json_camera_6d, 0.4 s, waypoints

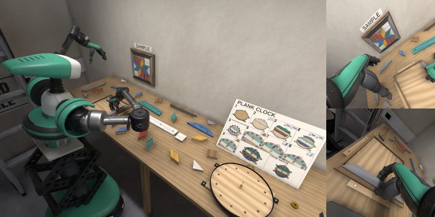R -352 15 1255, -1 83 56, -77 -37 52, 30, tips 15 24 124, 24 69 125, 6 69 125, -10 42 56, -22 42 51. L -457 -337 1198, -2 82 57, -65 42 -63, 96, tips 15 12 123, 21 -106 124, 4 -106 125, -13 -107 122, -28 -104 102. Base. Camera 764, 2 -82 -57
{"right": {"position": [-0.352, 0.015, 1.255], "rotation": [-0.641, 0.426, -0.639, -0.768, -0.368, 0.525], "gripper": 0.030, "thumb": [0.015, 0.024, 0.124], "index": [0.024, 0.069, 0.125], "middle": [0.006, 0.069, 0.125], "ring": [-0.010, 0.042, 0.056], "little": [-0.022, 0.042, 0.051]}, "left": {"position": [-0.457, -0.337, 1.198], "rotation": [0.760, 0.381, -0.527, -0.650, 0.421, -0.632], "gripper": 0.096, "thumb": [0.015, 0.012, 0.123], "index": [0.021, -0.106, 0.124], "middle": [0.004, -0.106, 0.125], "ring": [-0.013, -0.107, 0.122], "little": [-0.028, -0.104, 0.102]}, "base": [0.000, 0.000, 0.000]}

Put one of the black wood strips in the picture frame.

{"right": {"position": [-0.351, 0.013, 1.253], "rotation": [-0.641, 0.426, -0.639, -0.768, -0.368, 0.525], "gripper": 0.038, "thumb": [0.015, 0.021, 0.124], "index": [0.024, 0.072, 0.125], "middle": [0.006, 0.072, 0.125], "ring": [-0.010, 0.041, 0.062], "little": [-0.021, 0.040, 0.056]}, "left": {"position": [-0.460, -0.337, 1.200], "rotation": [0.760, 0.381, -0.527, -0.650, 0.421, -0.632], "gripper": 0.096, "thumb": [0.015, 0.012, 0.123], "index": [0.021, -0.106, 0.124], "middle": [0.004, -0.106, 0.125], "ring": [-0.013, -0.107, 0.122], "little": [-0.028, -0.104, 0.102]}, "base": [0.000, 0.000, 0.000]}
